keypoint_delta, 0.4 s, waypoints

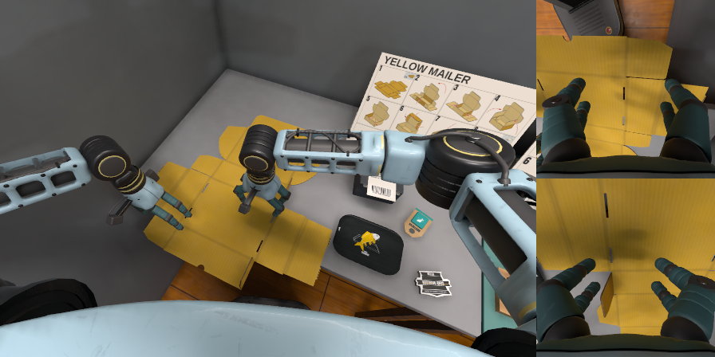R -15 574 274, 0 100 0, -91 0 42, 75, tips 19 -46 128, 19 45 127, -19 45 127, -19 -45 127. L -268 583 246, 15 99 -7, -90 17 41, 104, tips 18 59 132, 19 -61 132, -19 -61 132, -19 61 132. Base. Head 6 59. Camera 1467, 0 86 51, 100 0 0

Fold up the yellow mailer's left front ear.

R474543502523500489478500510t500488503i500513504m500513504r500487504 L410538494593497478520467506t500482494i500518497m500518497r500482497 B500500500 E501500
